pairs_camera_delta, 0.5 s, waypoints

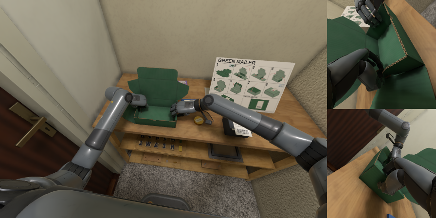R 76 38 703, -30 41 86, -95 -23 -21, 8, tips 16 38 121, 25 63 125, 6 63 124, -14 63 121. L -138 -12 766, -9 29 95, -98 17 -14, 0, tips 15 -36 107, 24 -50 108, 6 -46 62, -14 -43 57. Base. Head 8 50. Camera 616, 0 -64 -77

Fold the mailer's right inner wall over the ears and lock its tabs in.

R: position x=-12 y=+10 z=+3 rotation rx=-0.7 ry=+9.0 rz=-3.0 grip=+1 thumb thumb_x=+1 thumb_y=-1 thumb_z=+0 index index_x=+0 index_y=+1 index_z=+0 middle middle_x=+0 middle_y=+0 middle_z=-1 ring ring_x=+0 ring_y=+1 ring_z=+0 | L: position x=+0 y=+4 z=+5 rotation rx=-0.6 ry=-0.2 rz=+0.1 thumb thumb_x=+6 thumb_y=-19 thumb_z=-10 index index_x=-1 index_y=+17 index_z=-15 middle middle_x=+0 middle_y=+1 middle_z=+1 ring ring_x=+0 ring_y=+0 ring_z=+0 | base forward=+0 left=+0 turn_left=+0.0 | head pan=+0.2 tilt=+0.0
